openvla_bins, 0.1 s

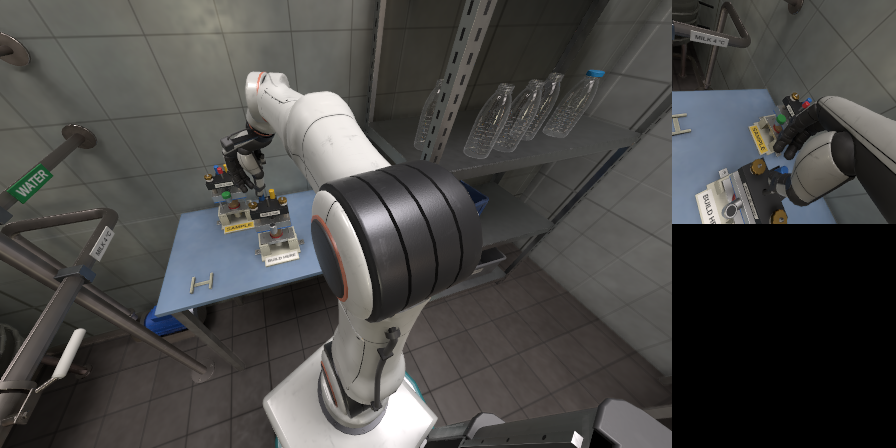R -249 -108 669, 1 71 70, -82 -40 41, 31, tips 22 40 176, 34 92 178, 9 93 178, -14 57 94, -30 55 84. Base. Camera 1461, 0 -71 -70

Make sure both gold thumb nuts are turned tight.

127 133 128 128 112 113 58 128 128 128 128 128 128 128 128 128 128 128 128 128 128 128 128 128 128
